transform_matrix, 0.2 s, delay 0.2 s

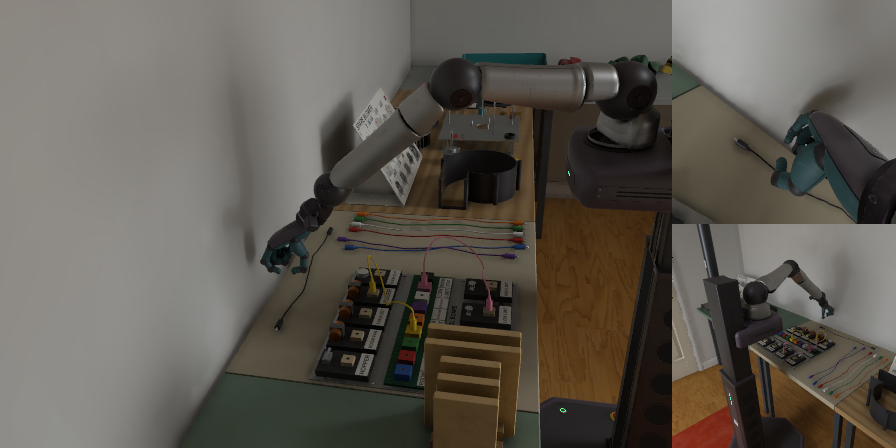R 759 175 109, 0 6 -100, 99 10 0, 13, tips 17 27 106, 17 67 108, 6 43 74, -10 40 67, -22 39 60. Base. Camera 279 1360 885, 25 -85 -46, -97 -25 -6
matrix: -0.101 0.995 -0.002 0.759 0.993 0.101 0.056 0.175 0.056 0.003 -0.998 0.109; gripper: 0.013; thumb: 0.017 0.027 0.106; index: 0.017 0.067 0.108; middle: 0.006 0.043 0.074; ring: -0.010 0.040 0.067; little: -0.022 0.039 0.060
base: 0.000 0.000 0.000

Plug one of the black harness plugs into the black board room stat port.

matrix: -0.004 1.000 0.000 0.764 0.998 0.004 0.068 0.200 0.068 0.000 -0.998 0.060; middle: 0.006 0.043 0.075; ring: -0.010 0.040 0.066; little: -0.021 0.039 0.060
